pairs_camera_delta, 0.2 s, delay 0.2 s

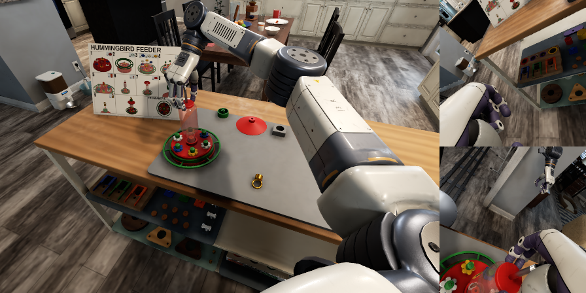R -100 -136 624, 0 72 69, -56 57 -60, 37, tips 15 22 124, 24 73 125, 6 74 125, -10 40 62, -21 40 56. L -503 294 375, -1 66 75, 14 74 -65, 23, tips 17 -20 106, 16 -73 108, 6 -44 74, -10 -40 66, -21 -39 59. Base. Head -33 44. Camera 547, 0 -72 -69

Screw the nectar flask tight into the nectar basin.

R: position x=+0 y=+1 z=+2 rotation rx=+0.0 ry=+15.1 rz=+14.3 grip=-15 thumb thumb_x=+2 thumb_y=+23 thumb_z=-6 index index_x=-1 index_y=-13 index_z=-3 middle middle_x=+0 middle_y=-12 middle_z=-3 ring ring_x=+0 ring_y=+0 ring_z=-4 little little_x=+0 little_y=+0 little_z=-3 | L: position x=+0 y=+0 z=+0 grip=+1 thumb thumb_x=+0 thumb_y=+0 thumb_z=+0 index index_x=+0 index_y=+0 index_z=+0 middle middle_x=+0 middle_y=+0 middle_z=+0 little little_x=+0 little_y=+0 little_z=+0 | base forward=+0 left=+0 turn_left=+0.0
